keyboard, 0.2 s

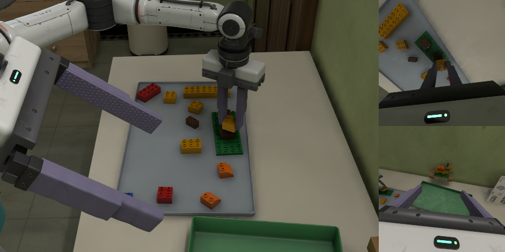R -52 335 343, 78 62 4, 5 0 -100, 128. L 80 697 851, 0 100 0, 88 0 -48, 30. Base. Camera 774, -2 64 77, 100 3 0

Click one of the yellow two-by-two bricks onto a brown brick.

L> a4 r2 w41 q15 x9
